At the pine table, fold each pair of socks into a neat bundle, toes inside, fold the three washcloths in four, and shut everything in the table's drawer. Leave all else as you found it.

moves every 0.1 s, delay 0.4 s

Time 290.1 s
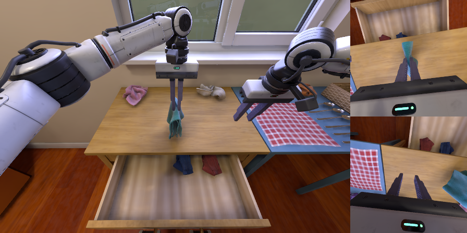C545 R563584330500597525400500500041e621515265 L500579339500599486400500500009e444527301 E500545

R499500498 L494498496
R498500497 L488497492
R497500496 L485497489e477495500
R497500496 L484498487e474492498
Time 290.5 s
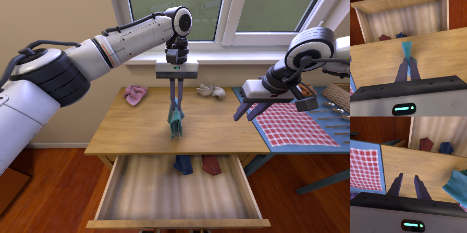C545 R563584330500597525400500500041e621515265 L500579339500599486400500500009e444527301 E500545

R497500495 L483498486e474493497
R496500494 L482498485e475498497
R495500493 L480497484e473495495
R495500492 L479497482e472490493
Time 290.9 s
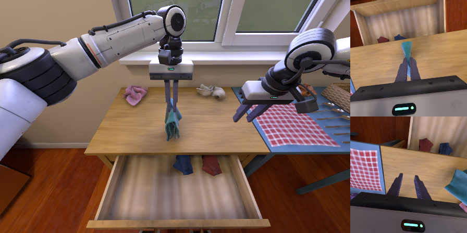C545 R563584329500597526400500500041e621515265 L495578336500599486400500500009e437526301 E500545

R495499492 L479498481e472493492
R495500491 L479499480
R493501489499500500500 L478499478
R492500488498500500500 L478499476
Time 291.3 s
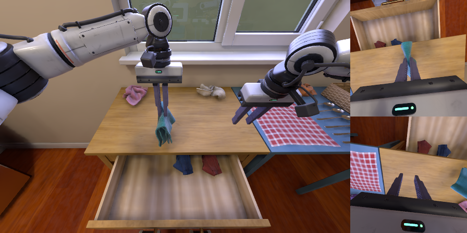C545 R561584326500597526400500500041e621515265 L486577329500599486400500500009e425524300 E500545

R491500485497500500500 L478500474
R490501483497500500500 L477501472
R488502481496500500500 L476502470
R487502479496500500500 L477502469
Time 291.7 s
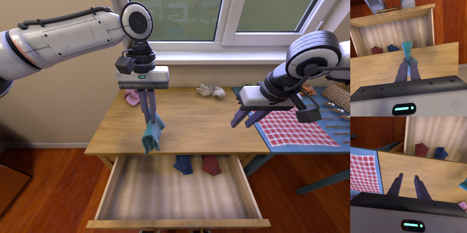C545 R558584322500597525400500501041e621514265 L477577319500599487400500500009e412522296 E500545

R488502479496500500500 L477502469e473500482
R488501480496500500500 L478502469
R489501481496500500500 L479503471
R490501483496500500500e496494503 L481504473
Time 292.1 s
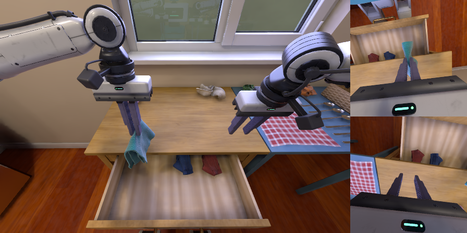C545 R553584314500598520400500501041e620513266 L466577307500599487400500500009e399523290 E500545

R492502487496500501500e495495503 L483504475
R494501490496500501500 L484505478
R497500494497500500500 L486507482
R499500497498500500500 L488511485
